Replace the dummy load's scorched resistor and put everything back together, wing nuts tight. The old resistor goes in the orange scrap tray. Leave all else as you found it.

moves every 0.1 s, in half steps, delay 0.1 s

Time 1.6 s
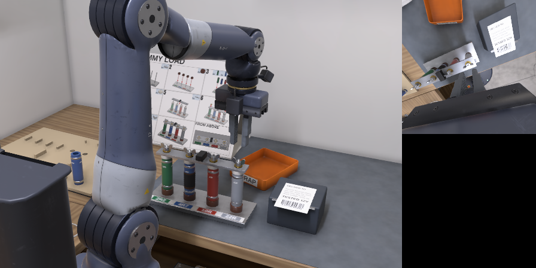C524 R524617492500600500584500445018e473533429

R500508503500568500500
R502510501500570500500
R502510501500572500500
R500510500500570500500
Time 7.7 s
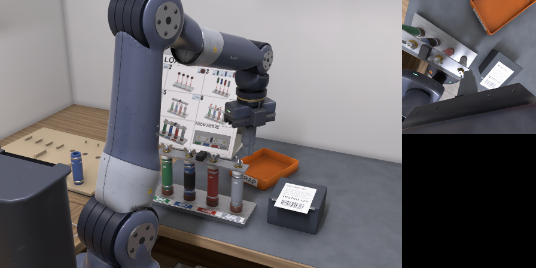C524 R529626495500600500590501543000e478534435

R471506519501508498500
R463500510500508500500
R461500496500508500500
R464500478502510501500
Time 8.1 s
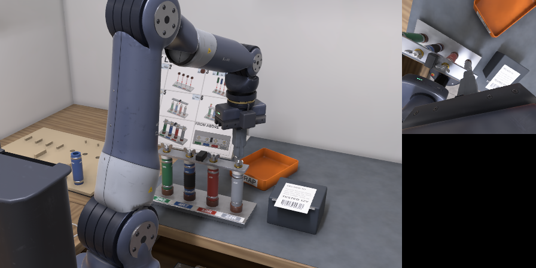C524 R523628498500600499592500539000e477534436

R473500465502510501500
R494498458500508500500
R511498458499508502500
R528498466499510502500
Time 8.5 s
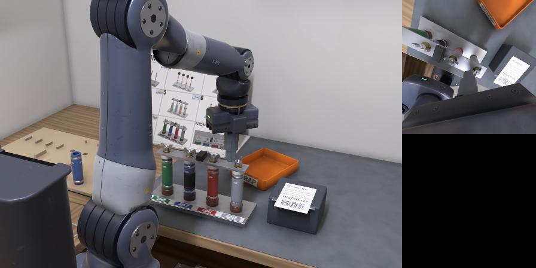C524 R519628491500600500595500532000e473533430

R539498481500510500500
R542500501498508499500
R540500517498508499500
R526500532500510500500
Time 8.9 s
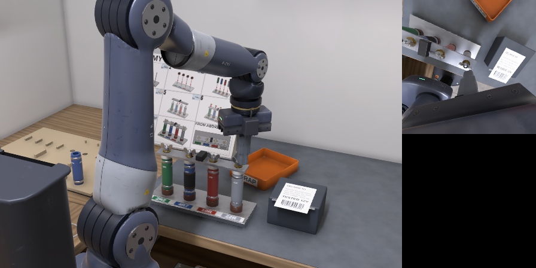C524 R527628489500600500597500526000e474533430

R510500540500510500500
R490498540500508500500
R477498535501508498500
R464500518501508498500
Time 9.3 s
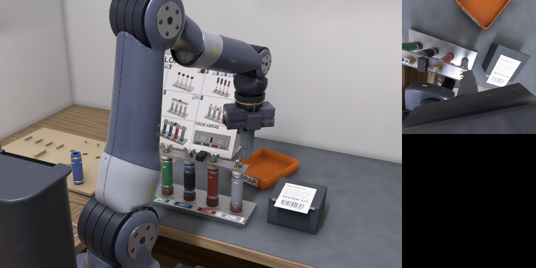C524 R528628496500600499598501519000e479535436

R457500501502508501500
R460500483502510501500
R471498469500510500500
R488498459500508500500
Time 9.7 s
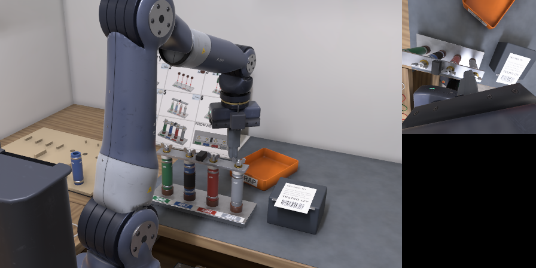C524 R520628496500600500599500512000e475534434

R505500456499508502500
R523500462499510502500
R537498477500510500500
R542498496500508500500
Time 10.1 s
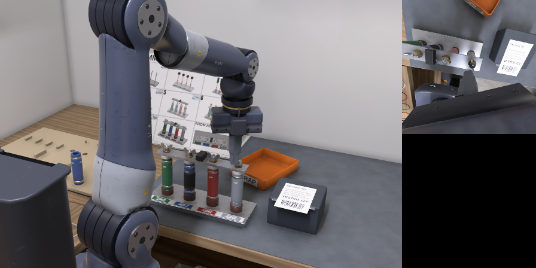C524 R522628488500600500600500506000e472533429

R540500512500508500500
R531500528500510500500
R516498539498510499500
R495498541501508498500
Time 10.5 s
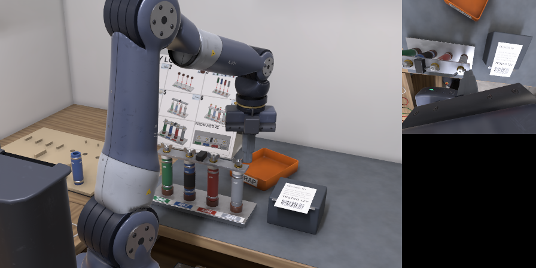C524 R529628492499600500600501499000e477534433

R480500537501508498500
R466500522500508500500
R458500506500510500500
R460500488502510501500
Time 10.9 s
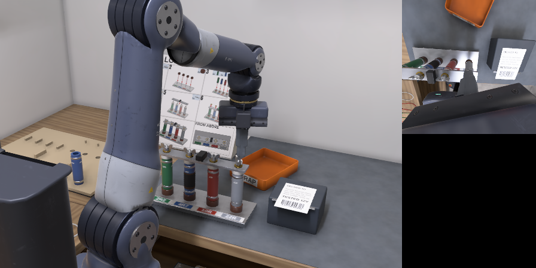C524 R524628498500600499600500492000e478535436

R469498472502508501500
R484498461500508500500
R500500456500510500500
R518500461500510500500
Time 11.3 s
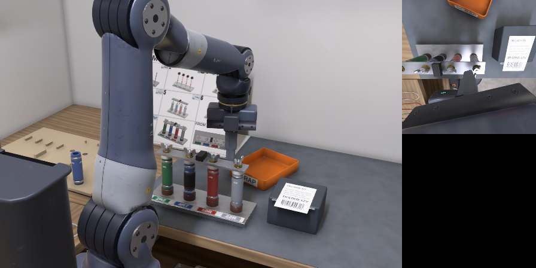C524 R519627492500600500599500486000e473533431

R535500473500508500500
R542498491500508500500
R542498506500508500500
R534500525498510499500
